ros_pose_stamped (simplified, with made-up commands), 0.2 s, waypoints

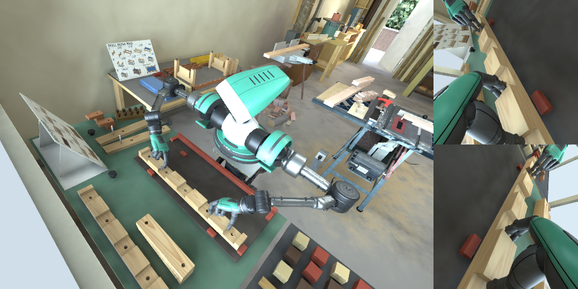R 414 -208 72, 36 1 -93, -1 100 1, 76, tips 16 1 125, 24 92 126, 6 92 125, -10 42 56, -22 41 51. L 412 211 74, 36 0 -93, 1 100 1, 76, tips 16 -1 125, 23 -92 126, 6 -92 125, -10 -42 56, -22 -42 51. Base. Camera 834 403 849, -63 -43 -65, -67 73 16
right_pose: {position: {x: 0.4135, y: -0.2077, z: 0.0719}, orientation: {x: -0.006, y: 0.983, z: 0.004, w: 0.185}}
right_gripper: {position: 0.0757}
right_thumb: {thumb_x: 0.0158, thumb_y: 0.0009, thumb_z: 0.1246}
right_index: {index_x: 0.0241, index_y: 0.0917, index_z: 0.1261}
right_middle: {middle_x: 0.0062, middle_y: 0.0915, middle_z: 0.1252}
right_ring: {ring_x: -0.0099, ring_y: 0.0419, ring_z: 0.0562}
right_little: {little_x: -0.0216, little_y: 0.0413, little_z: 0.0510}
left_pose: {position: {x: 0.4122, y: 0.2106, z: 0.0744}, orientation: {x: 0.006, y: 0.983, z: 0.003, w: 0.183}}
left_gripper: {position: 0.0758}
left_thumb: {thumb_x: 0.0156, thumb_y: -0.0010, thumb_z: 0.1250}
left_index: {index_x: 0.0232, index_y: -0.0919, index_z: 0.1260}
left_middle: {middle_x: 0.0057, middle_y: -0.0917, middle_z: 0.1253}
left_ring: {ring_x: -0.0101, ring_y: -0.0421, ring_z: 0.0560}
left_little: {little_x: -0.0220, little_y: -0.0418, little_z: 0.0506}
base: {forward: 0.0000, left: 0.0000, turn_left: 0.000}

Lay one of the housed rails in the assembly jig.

right_pose: {position: {x: 0.4142, y: -0.2065, z: 0.0633}, orientation: {x: -0.007, y: 0.983, z: 0.003, w: 0.186}}
right_gripper: {position: 0.0606}
right_thumb: {thumb_x: 0.0181, thumb_y: 0.0450, thumb_z: 0.1189}
right_index: {index_x: 0.0228, index_y: 0.0713, index_z: 0.1259}
right_middle: {middle_x: 0.0062, middle_y: 0.0714, middle_z: 0.1222}
right_ring: {ring_x: -0.0104, ring_y: 0.0415, ring_z: 0.0567}
right_little: {little_x: -0.0209, little_y: 0.0405, little_z: 0.0516}
left_pose: {position: {x: 0.4136, y: 0.2103, z: 0.0665}, orientation: {x: 0.005, y: 0.983, z: -0.001, w: 0.186}}
left_gripper: {position: 0.0606}
left_thumb: {thumb_x: 0.0181, thumb_y: -0.0447, thumb_z: 0.1190}
left_index: {index_x: 0.0227, index_y: -0.0732, index_z: 0.1260}
left_middle: {middle_x: 0.0061, middle_y: -0.0710, middle_z: 0.1223}
left_ring: {ring_x: -0.0102, ring_y: -0.0423, ring_z: 0.0558}
left_little: {little_x: -0.0214, little_y: -0.0413, little_z: 0.0509}
base: {forward: 0.0002, left: 0.0002, turn_left: 0.000}
